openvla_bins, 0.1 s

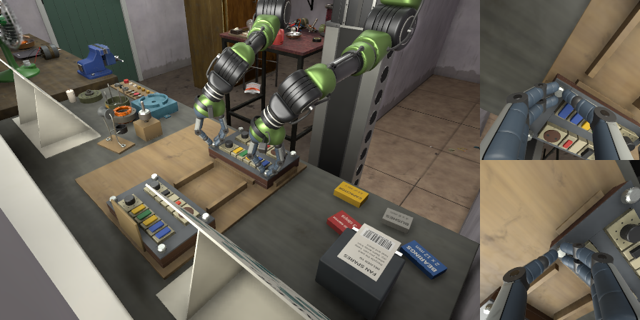R -83 -62 921, 4 81 59, 99 -12 10, 4, tips 0 -12 145, 12 9 146, -12 10 146. L 72 23 797, 4 81 58, -95 -14 26, 4, tips 0 12 146, 12 -10 147, -12 -9 146. Base. Camera 558, -3 -81 -59

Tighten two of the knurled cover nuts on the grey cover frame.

128 128 128 129 163 153 8 128 128 128 128 128 128 128 129 128 128 128 128 129 163 153 8 128 128 128 128 128 128 128 128 128 128 128 128
